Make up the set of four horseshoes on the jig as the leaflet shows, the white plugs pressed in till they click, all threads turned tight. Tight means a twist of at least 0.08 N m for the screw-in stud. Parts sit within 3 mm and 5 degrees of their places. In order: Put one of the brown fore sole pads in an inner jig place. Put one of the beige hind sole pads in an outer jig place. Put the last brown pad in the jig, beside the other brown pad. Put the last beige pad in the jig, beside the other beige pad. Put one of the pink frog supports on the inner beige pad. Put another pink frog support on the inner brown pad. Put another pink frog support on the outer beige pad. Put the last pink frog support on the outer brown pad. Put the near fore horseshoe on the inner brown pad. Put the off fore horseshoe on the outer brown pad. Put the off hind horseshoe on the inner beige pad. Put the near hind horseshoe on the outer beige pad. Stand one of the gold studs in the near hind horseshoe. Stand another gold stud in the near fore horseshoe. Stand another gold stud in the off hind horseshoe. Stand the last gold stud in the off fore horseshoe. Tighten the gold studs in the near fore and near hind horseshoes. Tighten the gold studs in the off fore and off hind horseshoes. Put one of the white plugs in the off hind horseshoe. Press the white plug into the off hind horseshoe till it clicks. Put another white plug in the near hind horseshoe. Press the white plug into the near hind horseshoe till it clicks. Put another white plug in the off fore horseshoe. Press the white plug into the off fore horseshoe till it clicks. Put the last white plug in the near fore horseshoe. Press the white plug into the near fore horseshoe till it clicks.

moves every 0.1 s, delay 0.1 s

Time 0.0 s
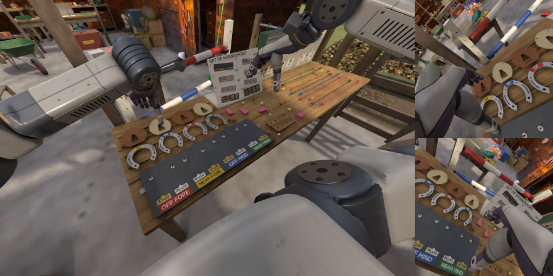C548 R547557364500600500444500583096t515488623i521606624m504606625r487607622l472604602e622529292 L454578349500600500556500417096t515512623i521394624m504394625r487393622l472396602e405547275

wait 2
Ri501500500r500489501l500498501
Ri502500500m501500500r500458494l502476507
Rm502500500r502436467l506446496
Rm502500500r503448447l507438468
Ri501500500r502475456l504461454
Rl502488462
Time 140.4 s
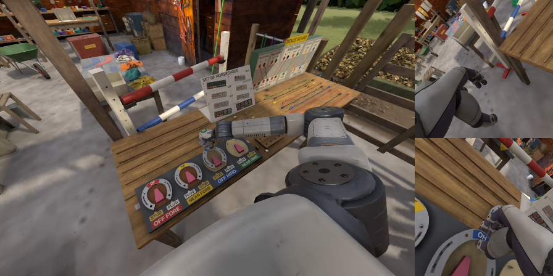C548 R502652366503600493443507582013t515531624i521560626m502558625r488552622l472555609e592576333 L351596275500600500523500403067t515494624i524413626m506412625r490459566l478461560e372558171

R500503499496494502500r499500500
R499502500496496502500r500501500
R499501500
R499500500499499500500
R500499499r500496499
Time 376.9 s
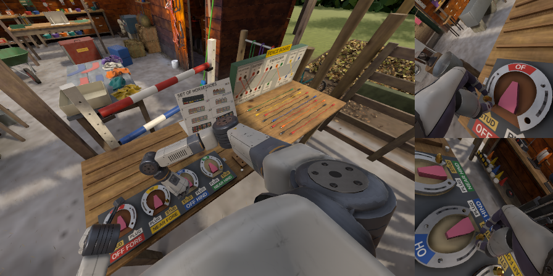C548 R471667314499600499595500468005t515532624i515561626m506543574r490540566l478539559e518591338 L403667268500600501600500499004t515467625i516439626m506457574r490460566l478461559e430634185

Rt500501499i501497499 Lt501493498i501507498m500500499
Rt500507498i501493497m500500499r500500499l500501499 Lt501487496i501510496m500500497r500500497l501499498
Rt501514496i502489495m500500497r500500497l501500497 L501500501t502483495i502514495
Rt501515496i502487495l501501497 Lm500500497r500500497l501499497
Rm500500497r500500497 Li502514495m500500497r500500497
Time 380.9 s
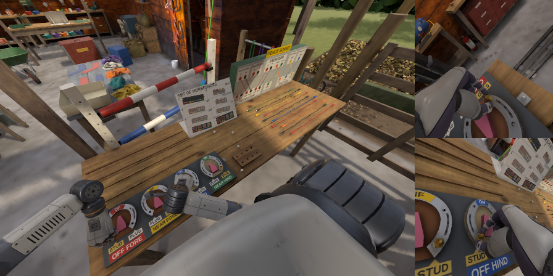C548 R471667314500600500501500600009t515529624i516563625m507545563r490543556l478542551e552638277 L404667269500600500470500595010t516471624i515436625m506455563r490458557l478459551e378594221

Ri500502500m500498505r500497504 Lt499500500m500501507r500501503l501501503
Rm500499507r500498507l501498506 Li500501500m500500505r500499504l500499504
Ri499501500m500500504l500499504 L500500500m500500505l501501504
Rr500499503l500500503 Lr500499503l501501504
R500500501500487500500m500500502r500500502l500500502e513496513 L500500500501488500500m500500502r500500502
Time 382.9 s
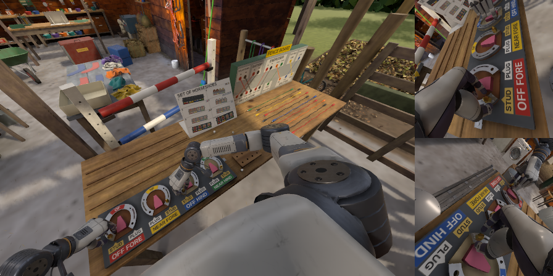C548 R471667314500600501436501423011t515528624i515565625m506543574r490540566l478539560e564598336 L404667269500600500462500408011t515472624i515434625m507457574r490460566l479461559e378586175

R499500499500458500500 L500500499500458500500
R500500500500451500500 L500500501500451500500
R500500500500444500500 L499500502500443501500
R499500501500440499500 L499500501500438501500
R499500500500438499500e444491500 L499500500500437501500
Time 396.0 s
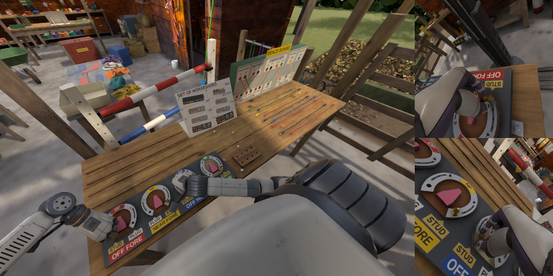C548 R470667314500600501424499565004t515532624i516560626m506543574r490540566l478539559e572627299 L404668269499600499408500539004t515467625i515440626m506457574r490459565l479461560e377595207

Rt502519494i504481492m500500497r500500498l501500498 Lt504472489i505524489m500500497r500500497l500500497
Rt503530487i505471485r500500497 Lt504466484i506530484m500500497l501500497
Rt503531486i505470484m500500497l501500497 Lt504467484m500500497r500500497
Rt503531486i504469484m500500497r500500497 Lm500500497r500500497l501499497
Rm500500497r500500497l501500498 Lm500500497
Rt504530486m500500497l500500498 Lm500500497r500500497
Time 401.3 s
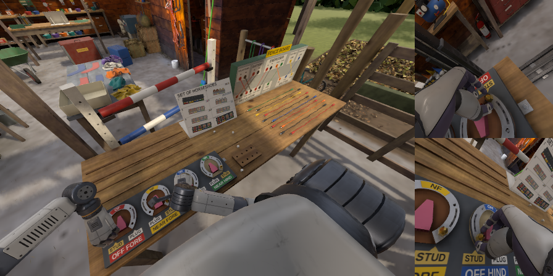C548 R470666314500600500475500597010t515529624i515565625m507543571r490539565l479539559e558636282 L404667269499600501447499585010t515471625i515435625m507457574r490459565l478462559e378595218

R510484503500511500500m500500502 L498479500500491500500r500501501
R524487509500519500500 L496479500500482500500
R541489516500525500500e512500491 L493479500500475500500
R555492522500527500500e523497492 L489477501500470500500
R562495525500526500500e530494492 L487474501500469500500
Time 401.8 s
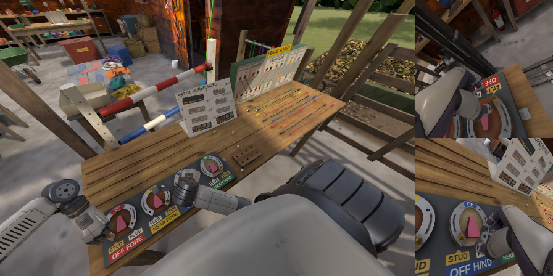C548 R481659318499600500501500600013t515527625i515567625m507543574r490540566l478539559e559637279 L402657269499600500427499568010t515471625i515435625m507457574r490460566l479461559e375591213

R565498526500524499500e534492492 L484471502500468500500
R565500525500523499500e535490492 L481469502500468499500
R565502525500522499500e535489492 L478468503500468499500
R564503525500521499500e533488491 L476467503500468500500
R563505525501521499500e529489490 L475466503500468500500
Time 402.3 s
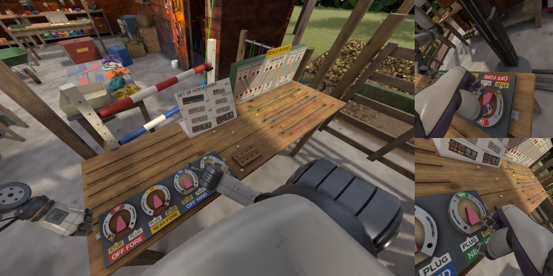C548 R512659330500600500539500592013t515527625i515567625m507543574r490540566l478539559e575633275 L393642270499600500402499521010t515471625i515435625m507457574r490460566l479461559e372584201

R563507525501522500500e525489489 L474465503500468500500
R562511525500524500500e518492490 L472465503500468500500
R559514524500526500500e510495491 L471464503500468500500
R547516519500524499500 L471465503501468500500
R533515513500521499500 L471466503501468500500
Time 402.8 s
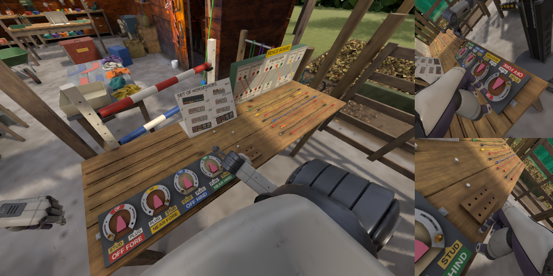C548 R542664342499600500572501570013t515527625i515567625m507543574r490540566l478539559e586628270 L380625272500600499405499468010t515471625i515435625m507457574r490460566l479461559e370575190

R519514507500515499500 L471467503500468500500
R510513504500508499500 L472468503500469500500
R504510502500503499500 L472469503500468500500
L473471503500468500500
L474473503500468500500
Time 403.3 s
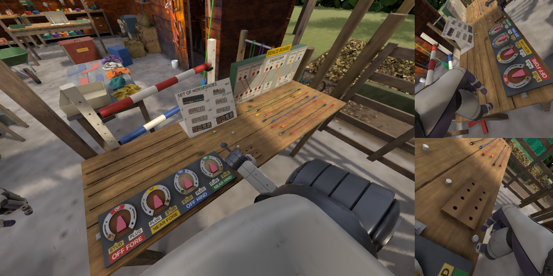C548 R549670345500600500583500556013t515527625i515567625m507543574r490540566l478539559e583630269 L365608273500600499440499420010t515471625i515435625m507457574r490460566l479461559e370566179

L476475503500468500500
L478478502500468500500
L481481502500468500500
L483485502500469501500
L486488502500470501500
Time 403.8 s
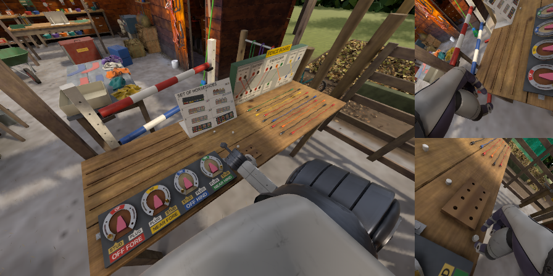C548 R549670345500600500583500556013t515527625i515567625m507543574r490540566l478539559e583630269 L356598274501600499484499401010t515471625i515435625m507457574r490460566l479461559e371562175

L489492501501473500500
L493495501501478500500
L496499501500485500500
L497501500500490500500
L498502500500495500500
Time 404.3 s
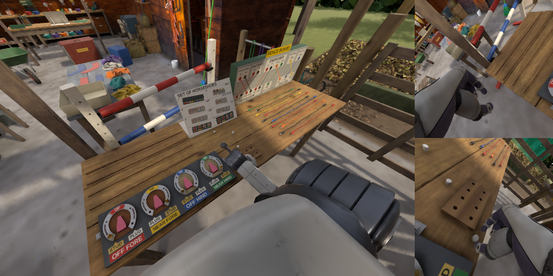C548 R549670345500600500583500556013t515527625i515567625m507543574r490540566l478539559e583630269 L351595275500600500520500402010t515471625i515435625m507457574r490460566l479461559e372560172

hold
hold
R500506500500500501500
R500512500
R500514499
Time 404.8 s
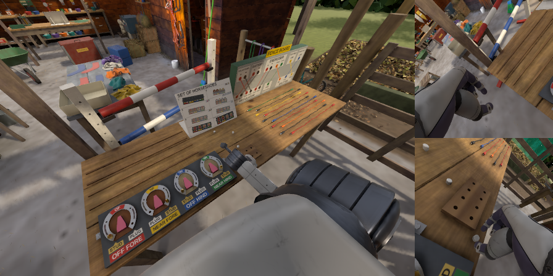C548 R549671345500600500583500556013t515527625i515567625m507543574r490540566l478539559e583630268 L351596275500600500523500403010t515471625i515435625m507457574r490460566l479461559e372560172

R500511500t500506500i500495500
R500506500501500500500
Ri500495500
Rt500505500i500494500
Rt500505500i500495500
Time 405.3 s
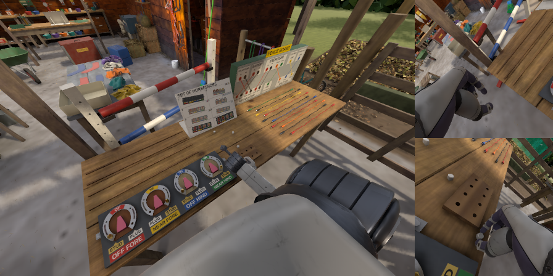C548 R549675345500600500583500556005t515533625i515562626m507543574r490540566l478539559e583630267 L351596275500600500523500403010t515471625i515435625m507457574r490460566l479461559e372560172

Ri501494500
Rt500504498i501496498
Rt501508497i502491497m500500498r500500497l501500498
R500500500t501509497m500500497
R500494500t501510497i501491497m500500497r500500497l501501497
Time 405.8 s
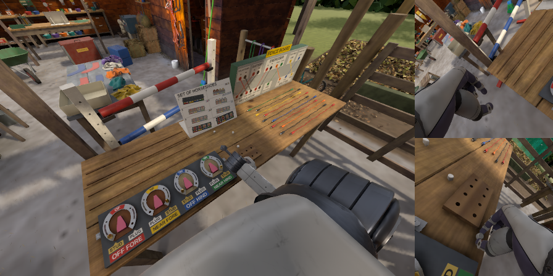C548 R549675345500600500583500556002t515534624i516560626m507543573r490540564l479539558e583630267 L351596275500600500523500403010t515471625i515435625m507457574r490460566l479461559e372560172

R499487500500499500500m500500497r500500497e504498505
R496483499500494500500m500500497l501500498
R491482497500488500500m500500497r500500497l500500498
R479483492500479500500
R466483489500473500500m500500497r500501497l500500498
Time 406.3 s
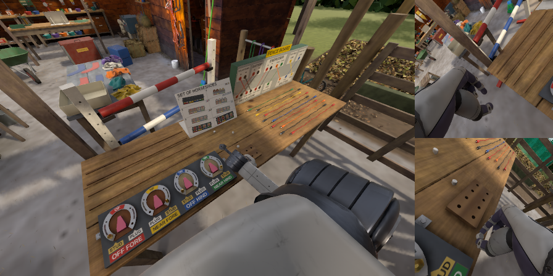C548 R547668344500600500577500564002t515534624i516559625m507543568r490540560l479540555e585629268 L351596275500600500523500403010t515471625i515435625m507457574r490460566l479461559e372560172

R451486484500469500500e507495510
R441488481500469500500m500500497r500501498l500501498e498500515
R434491478499469500500e489505516
R433494478499470500500m500501498r500501498l500501498e482509516
R433498478500470501500e479509516
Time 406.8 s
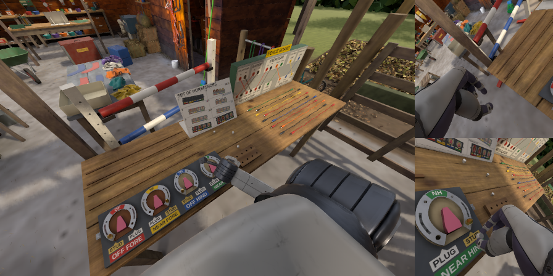C548 R521662336500600500536500593002t515534624i516559625m507544565r490541558l478541552e586628273 L351596275500600500523500403010t515471625i515435625m507457574r490460566l479461559e372560172

R434501478500469501500e477509516
R438503479500469501500m500501499r499501499e479507517
R446505482499470501500
R460506487499473501500
R474507492500478500500
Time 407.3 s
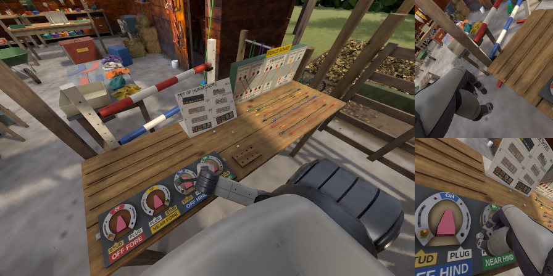C548 R492663326500600500486500599003t515534624i516559625m507545563r490542556l478541551e576632281 L351596275500600500523500403010t515471625i515435625m507457574r490460566l479461559e372560172

R486506496500485500500
R492506497500491501500
hold
hold
hold
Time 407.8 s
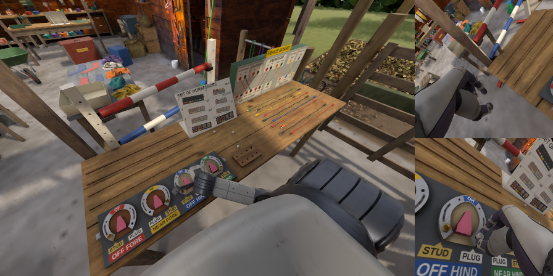C548 R486665324500600500467500595003t515534624i516559625m507545563r490542556l478541551e576631285 L351596275500600500523500403010t515471625i515435625m507457574r490460566l479461559e372560172

R500500501
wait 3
R501501501
hold
R501503501
R501503501
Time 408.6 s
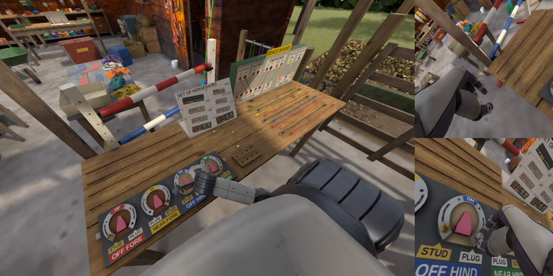C548 R486666324499600500468500595003t515534624i516559625m507545563r490542556l478541551e576631285 L351596275500600500523500403010t515471625i515435625m507457574r490460566l479461559e372560172

R501504501
R500504500
R500505500
R500504500
R500503500
